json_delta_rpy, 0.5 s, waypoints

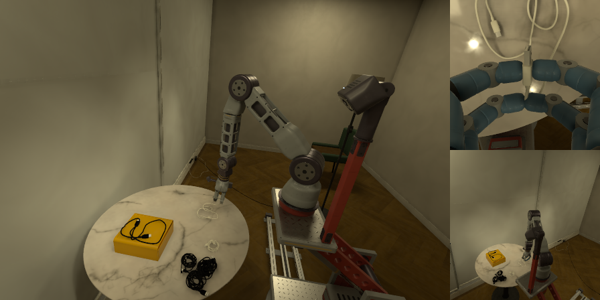R 590 -153 105, 9 -5 -99, -4 -100 5, 3, tips 18 -7 128, 18 12 129, -18 5 131, -18 -7 131. Base. Camera 499 826 835, 8 -92 -39, -99 -13 9

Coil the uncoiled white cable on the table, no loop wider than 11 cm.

{"arm": {"position": {"x": 30.4, "y": 4.8, "z": 180.5}, "rotation": {"roll": -0.2, "pitch": -4.7, "yaw": 0.1}, "grip": 0.00, "thumb": {"thumb_x": 0.0, "thumb_y": 4.1, "thumb_z": -2.3}, "index": {"index_x": 0.0, "index_y": -8.8, "index_z": -4.8}, "middle": {"middle_x": 0.0, "middle_y": -13.8, "middle_z": -8.7}, "ring": {"ring_x": 0.0, "ring_y": 13.9, "ring_z": -8.7}}}
